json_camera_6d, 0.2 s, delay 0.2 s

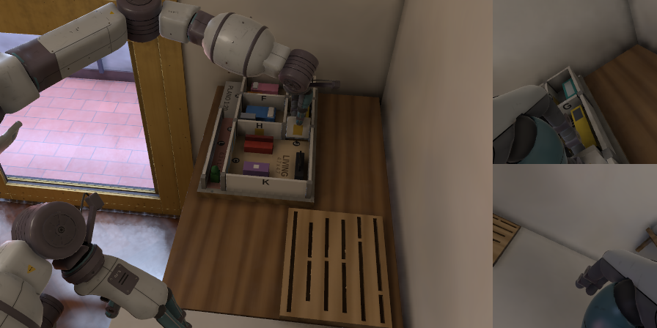R -166 272 859, 0 72 69, 93 26 -27, 119, tips 21 -14 152, 30 130 154, 6 130 155. L 159 -141 1513, -1 76 65, -7 64 -76, 2, tips 22 -45 153, 30 -67 155, 6 -69 154. Base. Camera 1042, 0 -72 -70
{"right": {"position": [-0.166, 0.272, 0.859], "rotation": [0.375, -0.640, 0.671, 0.927, 0.258, -0.272], "gripper": 0.119, "thumb": [0.021, -0.014, 0.152], "index": [0.030, 0.130, 0.154], "middle": [0.006, 0.130, 0.155]}, "left": {"position": [0.159, -0.141, 1.513], "rotation": [0.997, 0.056, -0.044, -0.070, 0.644, -0.761], "gripper": 0.002, "thumb": [0.022, -0.045, 0.153], "index": [0.030, -0.067, 0.155], "middle": [0.006, -0.069, 0.154]}, "base": [0.000, 0.000, 0.000]}

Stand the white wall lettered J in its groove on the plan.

{"right": {"position": [-0.166, 0.272, 0.859], "rotation": [0.375, -0.640, 0.671, 0.927, 0.258, -0.272], "gripper": 0.119, "thumb": [0.021, -0.014, 0.152], "index": [0.030, 0.130, 0.154], "middle": [0.006, 0.130, 0.155]}, "left": {"position": [0.159, -0.136, 1.520], "rotation": [0.997, 0.055, -0.046, -0.070, 0.624, -0.778], "gripper": 0.000, "thumb": [0.025, -0.067, 0.145], "index": [0.029, -0.050, 0.148], "middle": [0.006, -0.063, 0.151]}, "base": [0.000, 0.000, 0.000]}
